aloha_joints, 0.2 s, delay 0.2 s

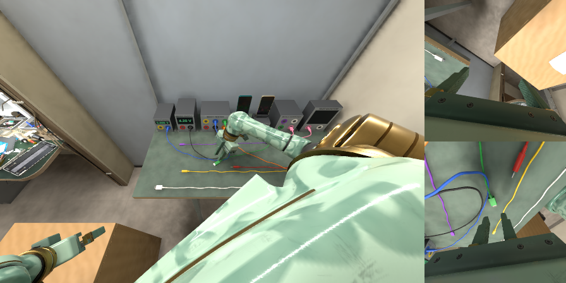R joints 3 44 -11 101 94 -96 -36, 371 -315 76, 8 40 -91, -98 20 0, 26. L joints -1 24 -11 131 59 -116 53, 373 239 144, 40 -9 -91, 19 98 -1, 110. Torso joints 429. Base. Head -40 51. Camera 96 -48 660, 48 -40 -78, -64 -77 0
[-0.025, 0.423, -0.186, 2.280, 1.026, -2.027, 0.921, 1.00, 0.060, 0.774, -0.186, 1.768, 1.641, -1.674, -0.621, 0.23, 0.429, 0.000, 0.000, 0.000, -0.691, 0.894]

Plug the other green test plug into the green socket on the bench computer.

[-0.025, 0.423, -0.186, 2.279, 1.026, -2.027, 0.921, 1.00, 0.082, 0.724, -0.217, 1.665, 1.602, -1.650, -0.770, 0.23, 0.429, 0.000, 0.000, 0.000, -0.690, 0.894]
